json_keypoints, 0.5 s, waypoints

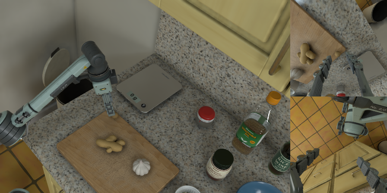R 333 -170 919, 0 0 -100, 0 100 0, 116. L 600 272 995, 20 5 -98, -23 97 1, 49. Camera 646 -410 1860, 6 64 -76, 99 3 11
{"right": {"points": [333.2, -170.2, 1039.4, 333.3, -238.2, 919.5, 333.2, -102.2, 919.4]}, "left": {"points": [575.0, 265.1, 1111.8, 591.7, 305.3, 994.7, 607.5, 238.1, 994.3]}}

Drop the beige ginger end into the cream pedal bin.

{"right": {"points": [333.2, -170.1, 1039.5, 333.3, -238.1, 919.5, 333.2, -102.1, 919.5]}, "left": {"points": [589.9, 265.4, 1073.4, 607.3, 304.5, 956.0, 622.7, 237.2, 956.2]}}
